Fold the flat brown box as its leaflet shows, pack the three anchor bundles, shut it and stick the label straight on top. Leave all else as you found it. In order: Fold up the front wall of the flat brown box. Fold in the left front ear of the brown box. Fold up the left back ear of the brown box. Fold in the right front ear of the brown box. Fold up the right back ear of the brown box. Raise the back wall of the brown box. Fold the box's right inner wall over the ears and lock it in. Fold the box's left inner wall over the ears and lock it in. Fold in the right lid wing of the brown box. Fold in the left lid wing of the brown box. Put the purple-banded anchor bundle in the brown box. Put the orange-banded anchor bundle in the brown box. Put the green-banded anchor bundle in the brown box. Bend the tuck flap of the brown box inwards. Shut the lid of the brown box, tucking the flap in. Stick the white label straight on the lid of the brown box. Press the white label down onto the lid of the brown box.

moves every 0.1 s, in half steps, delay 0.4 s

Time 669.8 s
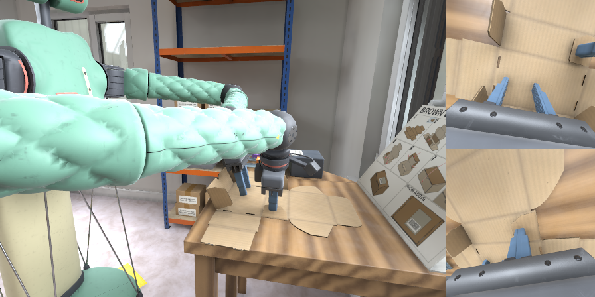C514 R534574393507597523471524407000e436508296 L520575423525596492471500404049e512506552

R486460460e479484481
R484472456e473492478
R485488454e474498480
R488500459e478502484
R491500469496500502500
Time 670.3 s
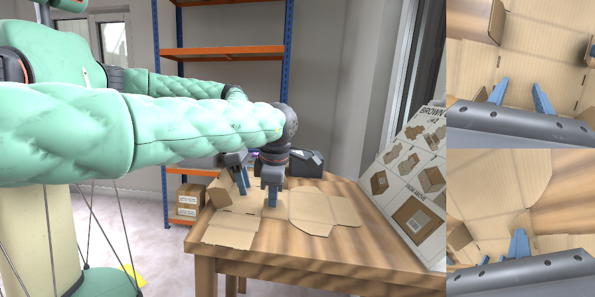C514 R533569389507597523471524407000e434506294 L520575423525596492471500404049e512506552

R495472487475500508500
R501444502455500514500
R505452509464500509500
R503480505
hold
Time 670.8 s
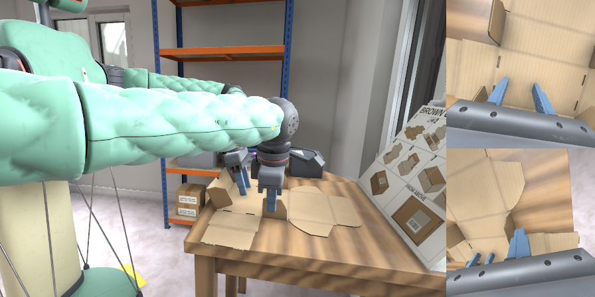C514 R529567378506598520471521407000e427504288 L520575423525596492471500404049e512506552

hold
R512500510505498522526
R526504520511498544500
R527520526516498553500e577530575
R518534522515498551500e570536574
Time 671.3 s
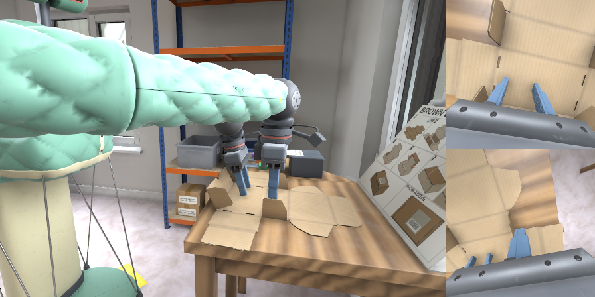C514 R530559378501600501470501405000e435495294 L520575423525596492471500404049e512506552

R503542514511498539500
R492542506508500525500
R492524502505500513500
hold
hold
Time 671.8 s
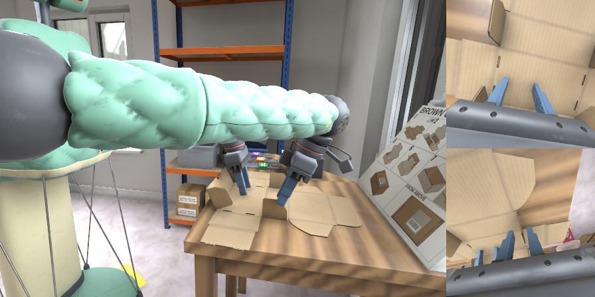C514 R536565383461592511472500404026e449500308 L520575423525596492471500404049e512506552

hold
hold
hold
R497498499
hold
R499498498
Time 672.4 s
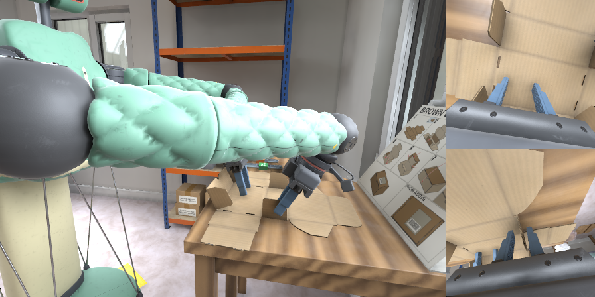C514 R535570384453587514472500404026e452505311 L520575423525596492471500404049e512506552

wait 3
R498498501500500500497
hold
hold
R498498501500500500497
hold
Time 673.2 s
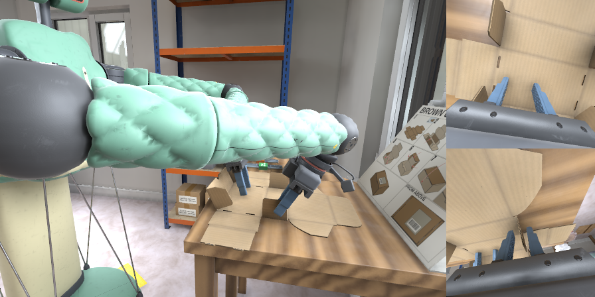C514 R535570383454587514472500404026e452505311 L520575423525596492471500404049e512506552

R498498501500500500497
hold
R497496499499500498497
hold
R500498500500500500497
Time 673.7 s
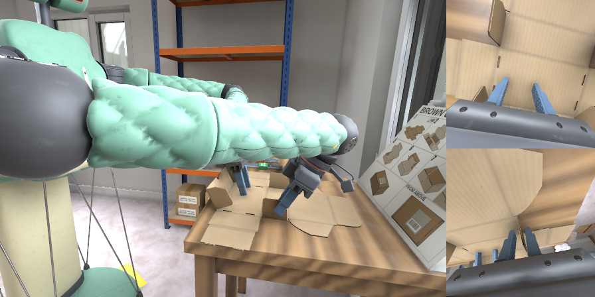C514 R534570383453587514472500404017e452505311 L520575423525596492471500404049e512506552

hold
R498498501500500500497
hold
R498496501500500500497
hold
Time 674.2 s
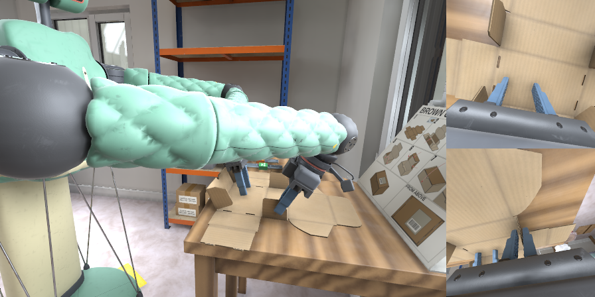C514 R535570383454588514472500404011e452505311 L520575423525596492471500404049e512506552

hold
R496494500499500494500
R494490501496500484500
R490486503492500475507
R487484505491500469500e477478473
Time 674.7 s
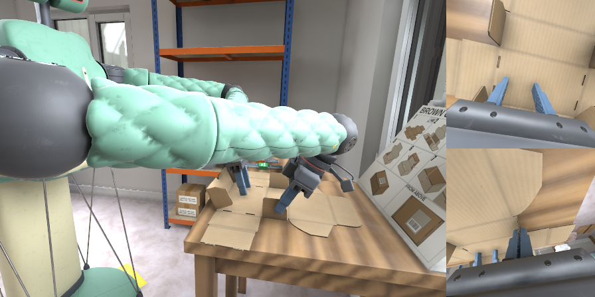C514 R534570383454588514472500404003e452505311 L520575423525596492471500404049e512506552

R482482505491500466500e474482471
R481482507491500466500e476488474
R481484507490500467500e477490478
R481484507491498466500e474490475
R480486508491498466500
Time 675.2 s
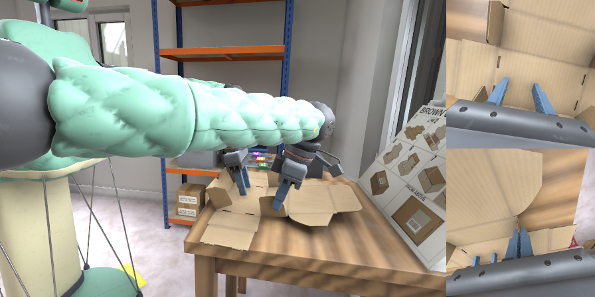C514 R533568384475596508472500404003e447501305 L520575423525596492470500405049e512506552

R478488509491500464500
R479490511491500464500
R479494511491498464500
R479496511489498465500
R477498512491498466500
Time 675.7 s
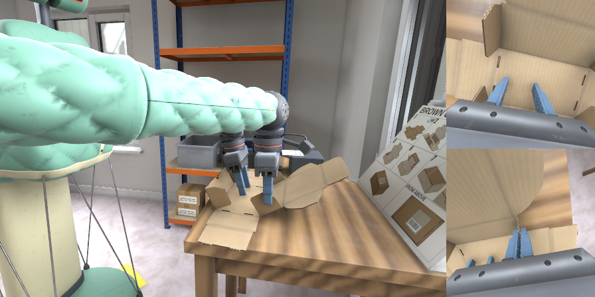C514 R528566385508600498472500404003e437496296 L519575423525596492469500405049e512506552

R477502512491498466500e486510491
R479504511491498464500e486516491
R480506510491498469500e491526496
R482510509492498471500e496526500
R485510510492498475500e498526501
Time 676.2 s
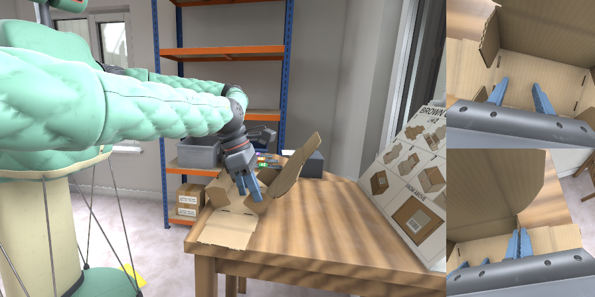C514 R523565386542590488471500404003e430497290 L519575423525596492469500405050e512506552

R488510508494498480500
R492508506498498488500
R494506505499498494500
R498504505
hold
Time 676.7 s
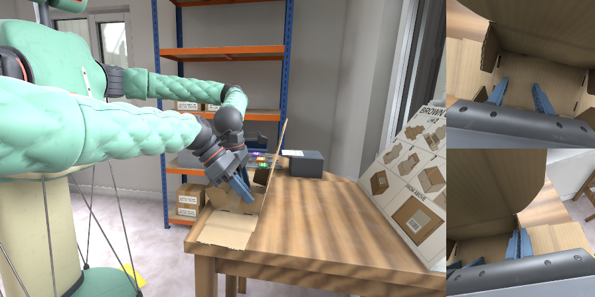C514 R519566387566572480472500404003e427501288 L519575423525596492469500405050e512506552

hold
hold
R497504504498500496490 L500482500499500498490
R496506505497500490500 L496448497497500495500
L492416502495500482500e502462508
L488406511491500469500e498450519
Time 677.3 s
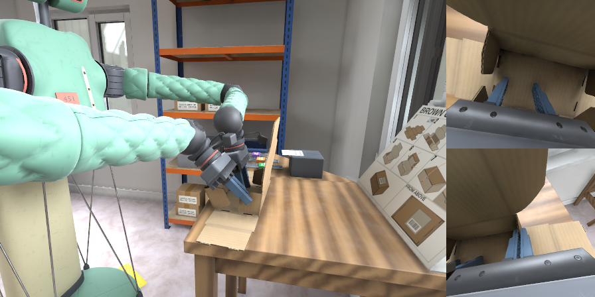C514 R518566388570569480472500404003e426504288 L519575423525597492469500405050e512506552

L483414529486500460500
L483432549485500454500
L479466569485500454500
L478496579486500455500
L486528552489500465500e477538548
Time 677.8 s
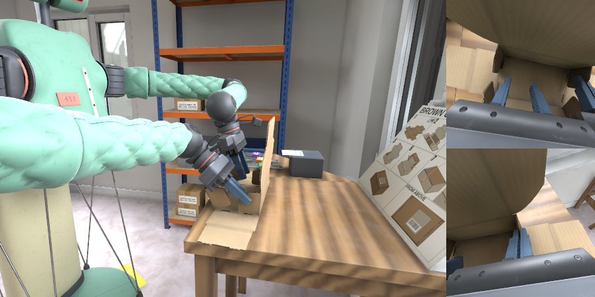C514 R518567388573565479472500404003e426505288 L518561423537592488469500405040e512498554

L499552516493500477500e492542506
L513568495e499546489
L526570489e500544487
L530556489e501532488
L531540491e501522488
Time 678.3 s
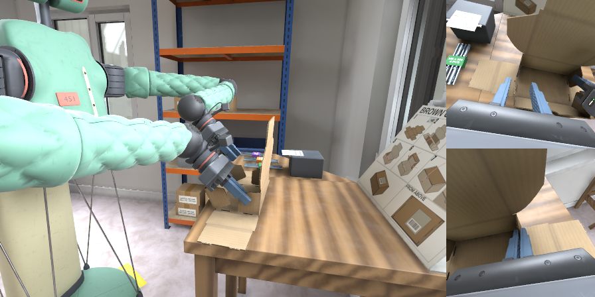C514 R518567388573565479472500404003e426505288 L514554439570568477469500405040e505499572

L525522492e502514490
L517506494e502506495
L517496494e503500492
L524494490e505496488
L528494488
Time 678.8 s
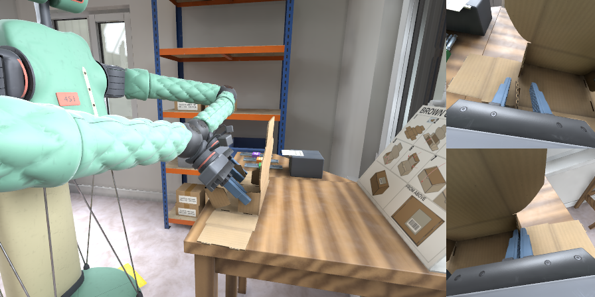C514 R518567388573565479472500404003e426505288 L521571437573564477469500405040e505509570

L528496488
L515498494
hold
hold
R500502500500500500500
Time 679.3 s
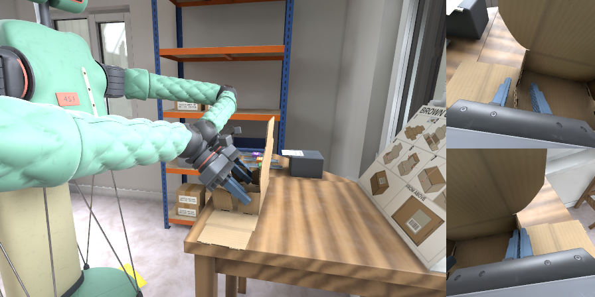C514 R518567388573565479472500404003e426505288 L527571435572565476469500405040e506508569

hold
hold
L500498500499500498460
hold
hold
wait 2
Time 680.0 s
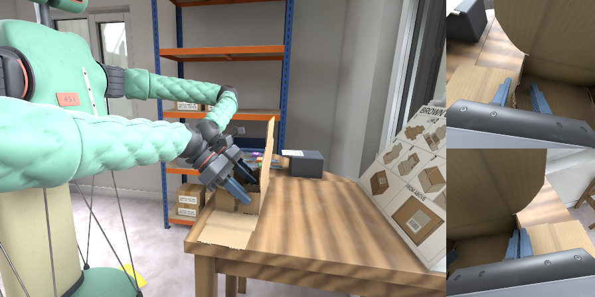C514 R518567388573565479472501404003e426505288 L529571434573564476469500405040e506508568

hold
hold
hold
R499502503500498500512
hold
hold
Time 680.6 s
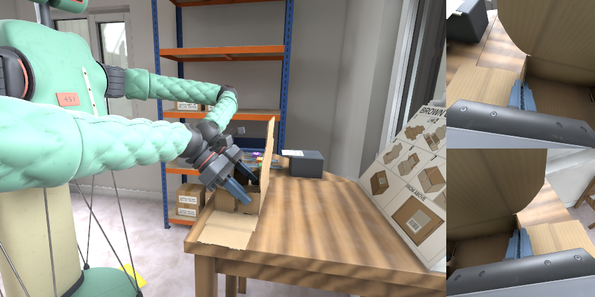C514 R518567388573565479472500404003e426505288 L529571434573564477469500405003e506508568

L496498497500500500500
R497482499 L497498499
R497452499e502474499
R491438491503500510500e494456492
R478448475508502528500
R465462459512502541500
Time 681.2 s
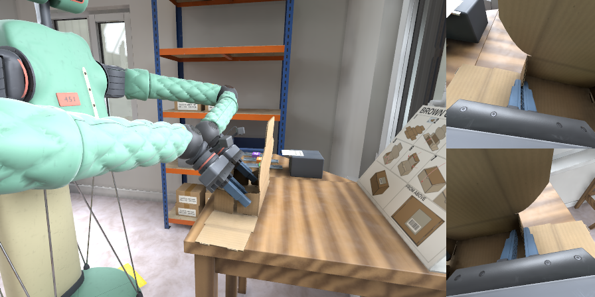C514 R518567388573565479472500404015e426505288 L529571434573564476469500405003e506508568

R455480449515502551500
R449494441519504558500e457472473
R447508437520504560500e459484476
R453524434517502554500e465500480
R462540434514500545500e469514484
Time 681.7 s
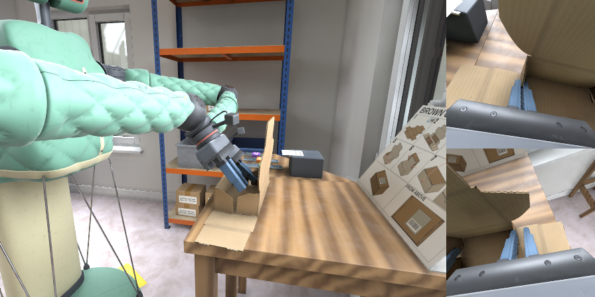C514 R512555381556581483471500404015e420495284 L529571434573564476469500405003e506508568

R468544442512500537500
R476538454508500528500
R486522473504500516500
R493508490
hold
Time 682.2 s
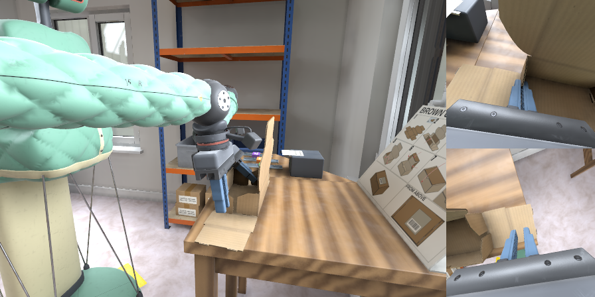C514 R500562364510599498469501405015e407491277 L529571434573564476469500405003e506508568

hold
hold
hold
hold
R497498504
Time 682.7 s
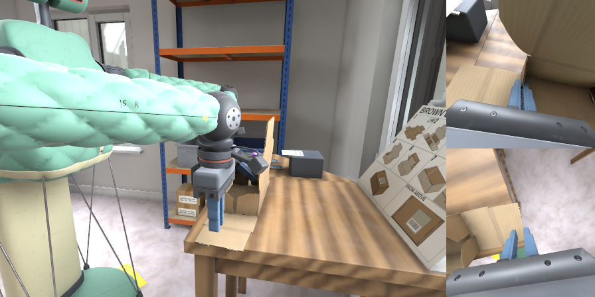C514 R498566358500600501469501405015e404494275 L529571434573564476469500405003e506508568

R498498505
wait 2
R498496501
R497500499500500500486
R494520492
R491540482
R490544480
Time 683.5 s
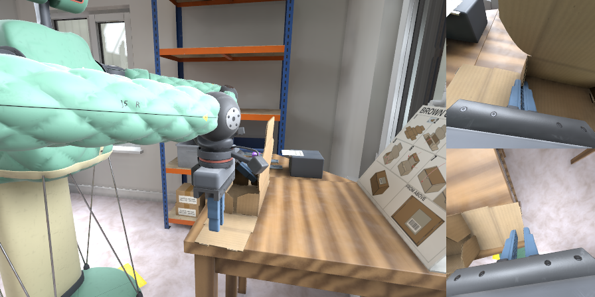C514 R498566359500600501469501405015e404494275 L529571433573564476469500405003e506508568

R491538487e501516502
R497520499e513508507
R502504512e521506510
R503494514e521504510
R501488511
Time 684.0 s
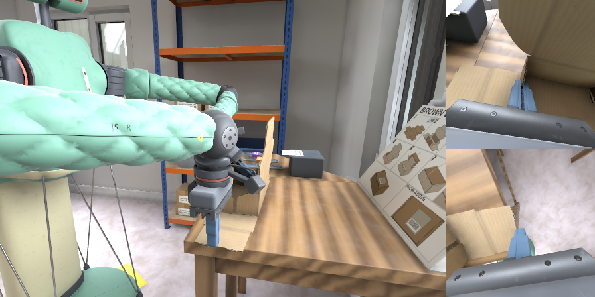C514 R496575355500600501469501405000e401497274 L529571433573564476469500405003e506508568

R500480509
R499474512
R502468517
R505462522
R509458534
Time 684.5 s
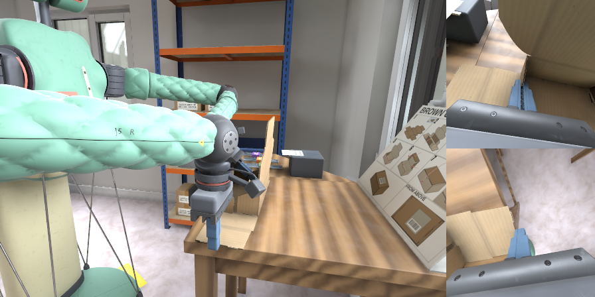C514 R497575356500600500469500405000e402497275 L529571434573564476469500405003e506507569

R511460544
R514468553e548490523
R516480562e554492526
R516494562
R514500553
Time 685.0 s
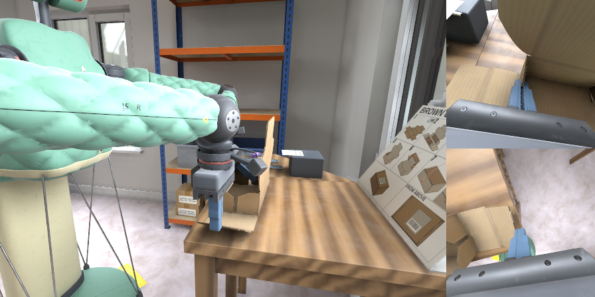C514 R498566360500600499469500405000e405495276 L529570434573564476469500405003e506507569

R507512530
R499526507
R494536489
R494540483
R491540482
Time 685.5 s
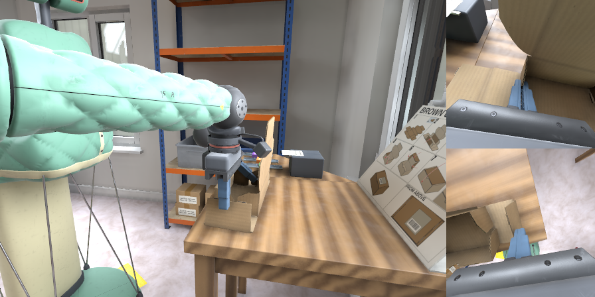C514 R502564374500600500469500405000e416493281 L529571434573564476469500405003e506508568

R491536482
R494524489e500506500
R497512499e510502506
R502500508e516504510
R503498514e515508508
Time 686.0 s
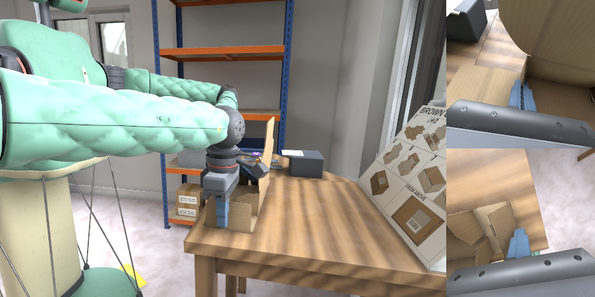C514 R501574370500600501469501405000e415498281 L529571434573564476469500405003e506508568

R502494512504500498500
R500488509509500495500
R500480509519500493500
R501476511529500487500
R503472514534500483500
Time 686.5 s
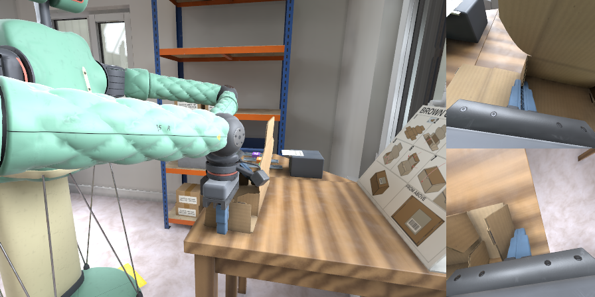C514 R501576370500600501469501405000e415498281 L529571434573564476469500405003e506508568

R502468517533500481500
R503466523534502478500
R506468529534504478500
R508472532535504480500e468516490
R510474533533504481500e473516491
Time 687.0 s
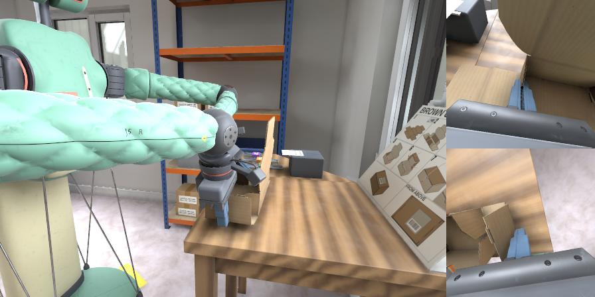C514 R502571372511597523470525408000e405501276 L529570434573564476469500405003e506508569

R511474535533504481500
R508478532531504482500
R504486521520504490500
hold
R500496504502500499500
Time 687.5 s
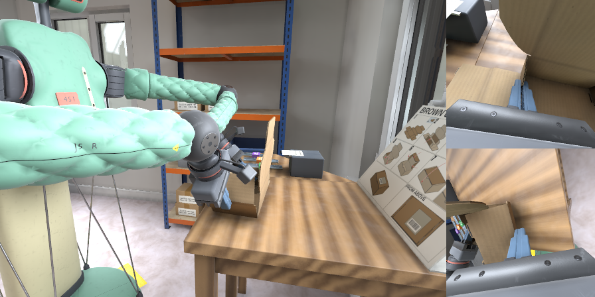C514 R504564379529582550475557422000e392505272 L529570434573564476469500405003e506508568

R499496503
hold
R499496503500500500530
hold
hold
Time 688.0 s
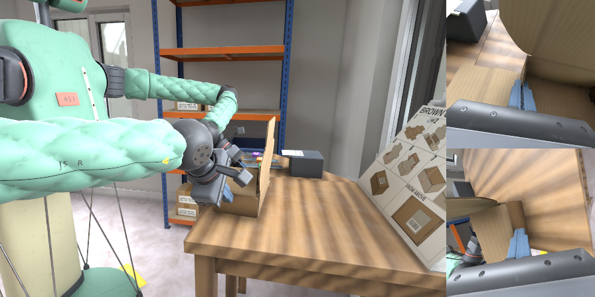C514 R505562382535573558477567430000e389508271 L529570433573564476469500405003e506508568

hold
R498492505501500497500
R500474518501508488500
R505460531499516480500
R508472537487516484500
R509494536476514492500
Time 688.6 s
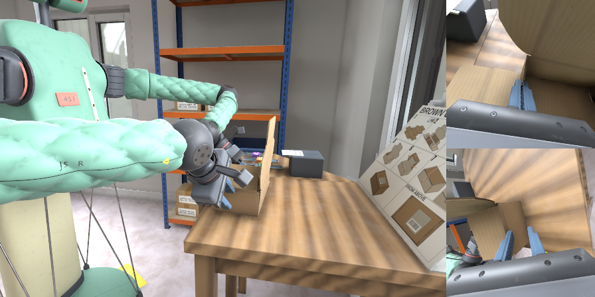C514 R505562382535573558477567429030e389508271 L529570433573564475469499405003e506508569

R512508532467512497500
R512516523462510497500
R513518511461508495500e572494530
R514522502462508497500
R517526498462506497500
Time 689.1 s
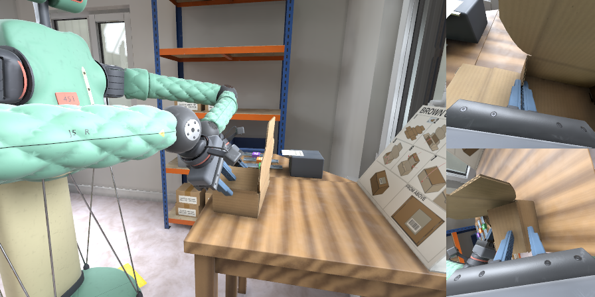C514 R507557389549573547477563426030e394507272 L529570434573564476469500405003e506508568

R519528497462506497500
R523530497462506497500
R524530494461504495500e564502537
R519528485461502495500e556496534
R512524480463502494500
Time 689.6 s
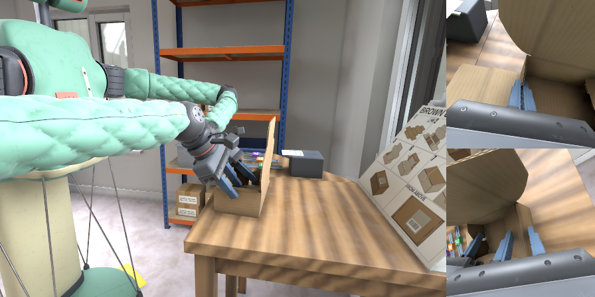C514 R511562392555582515472535411031e411506279 L529570434573564477470500405003e506508568

R505512484478500496500
hold
R498502492
R497502495498502501500
hold
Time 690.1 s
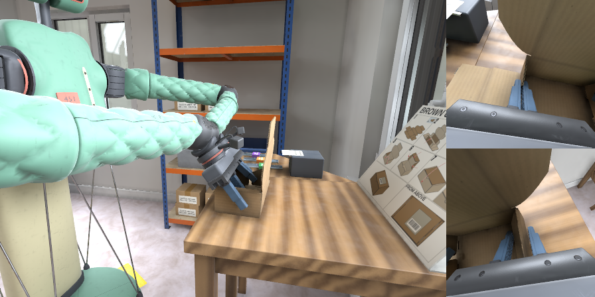C514 R516570389559579485470504405031e426505288 L529570434573564477470500405003e506508567

hold
R500502496500500500477
R500506496
R497510495
R497514495
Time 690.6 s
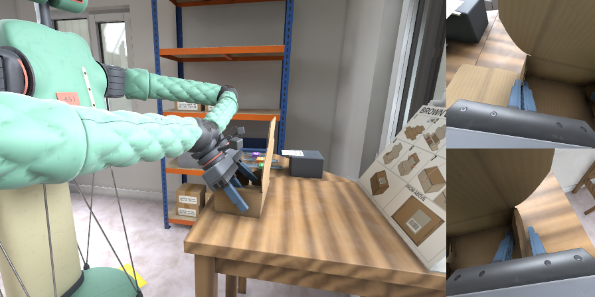C514 R517570388559578482470501405031e426505288 L529570433573564477470500405003e506508567

R497520499
R498526501
R498530501
R498530501501500502497
R500530500
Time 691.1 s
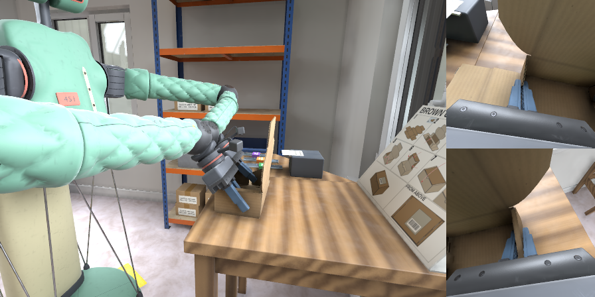C514 R517571388560578482470501405011e426506288 L529570433573564477470501405003e506508567

R502524499
R502516499
R502508499e505502504
R502506499e505502504
Re502510504
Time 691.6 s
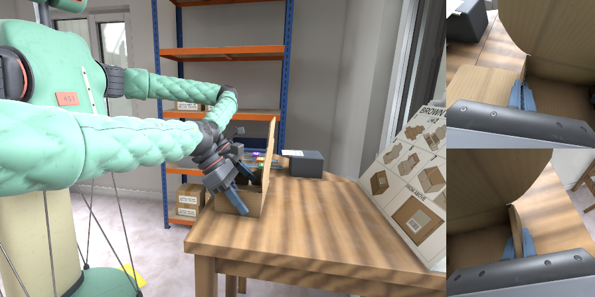C514 R516573388557580482470500405010e426507289 L529570433573564477470501405003e506508567

hold
hold
L499498503500502500523
hold
hold
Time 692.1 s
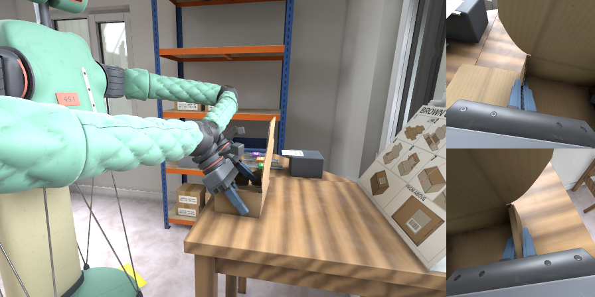C514 R516573388557580482470500405010e426506289 L529570433573564477470501405003e506508567

hold
L495496503
L474480507
L453460513e499484507
L437446517e499478507
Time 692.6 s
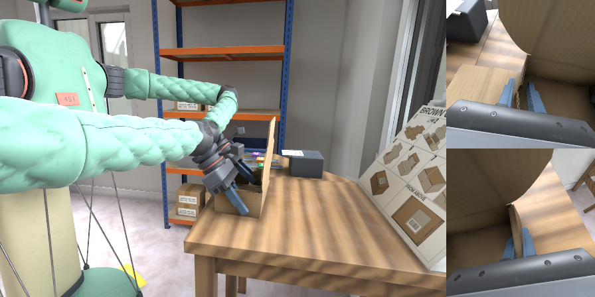C514 R516573388557580482470500405010e426506288 L529571434573564477470501405026e506508567

L431444522501500502500e498476510
L450454537504500516500
L473464557510500533500
L500480570516500548500
L518494574518500556500
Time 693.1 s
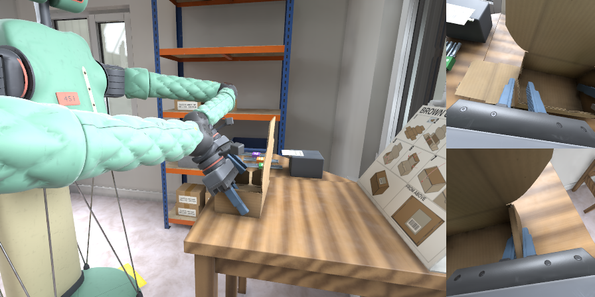C514 R516573388558580482470500405010e426506288 L518562437573564477469500405026e506505569

Re502514504 L536506574520498560500e471468553
L547518566518498556500e483480532
L554528553514500549500
L556538543513500543500
L548536532511500535500
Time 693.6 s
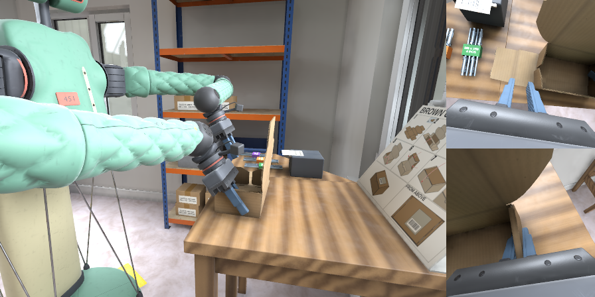C514 R516573388558580482470500405010e426506288 L516556454543589487469500405026e499495584

L535524520507500523500
L519510510506500511500
hold
hold
hold
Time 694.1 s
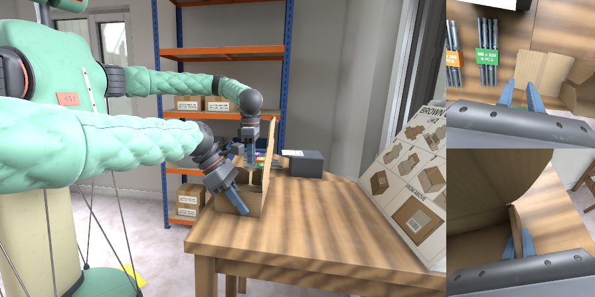C514 R516573388557580482470500404010e426506288 L530565466503600498469499405026e497494588

hold
L500498500
L501498502
hold
hold
hold
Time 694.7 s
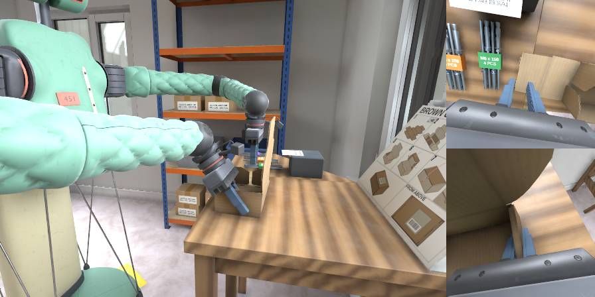C514 R516573388558580482470500404010e426506288 L532566467500600500469500405026e497494587

L502520508500498500474
L506542520
L505548522e496522505
L502538517500498500500e498516501
L497520504e503512494
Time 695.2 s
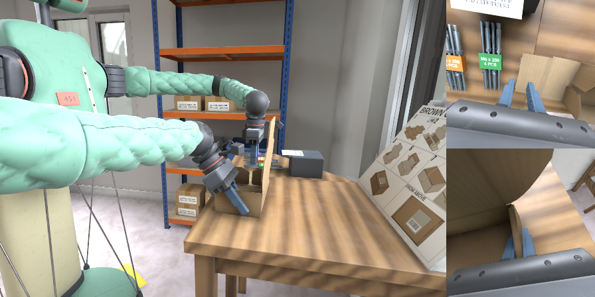C514 R516573388558580482470500404010e426506288 L532567467501600500469500405026e497494587

L494504489e510510484
L495494487e511500483
L496490488e508498489
L494482489
L494472488
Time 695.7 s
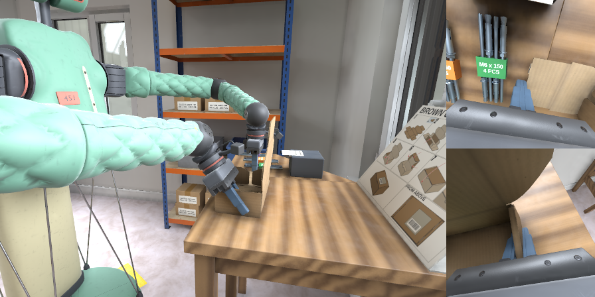C514 R516573388558580482470500404010e426506288 L533577471500600500471500404000e496498589

L491466482
L490460476
L487458466
L483460455
L480468445
